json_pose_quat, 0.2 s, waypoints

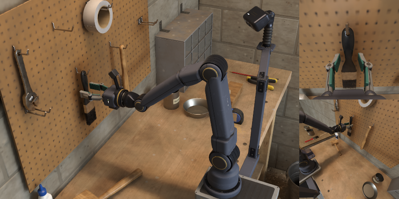R 631 13 384, 100 0 -3, 0 -100 0, 50. Camera -180 1022 1184, 40 -73 -56, -89 -46 -4
{"arm": {"position": [0.631, 0.013, 0.384], "rotation": [0.003, 0.718, 0.000, 0.696], "gripper": 0.050}}

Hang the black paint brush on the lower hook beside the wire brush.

{"arm": {"position": [0.629, 0.014, 0.384]}}
